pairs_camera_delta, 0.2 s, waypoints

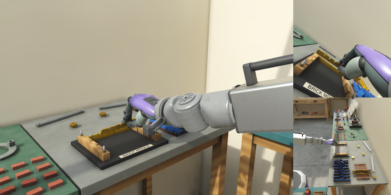R -48 71 699, -40 61 68, -50 -77 40, 0, tips 15 45 120, 24 56 122, 6 57 123, -8 29 64, -17 31 56. Base. Camera 337, -1 -96 -27

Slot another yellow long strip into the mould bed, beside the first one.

position x=-5 y=-2 z=+6 rotation rx=-3.2 ry=+0.7 rz=-2.3 grip=+1 thumb thumb_x=+7 thumb_y=+33 thumb_z=-22 index index_x=-5 index_y=-25 index_z=-12 middle middle_x=-2 middle_y=-26 middle_z=-17 ring ring_x=+0 ring_y=+0 ring_z=-2 little little_x=+1 little_y=+0 little_z=+1 | base forward=+0 left=+0 turn_left=+0.0
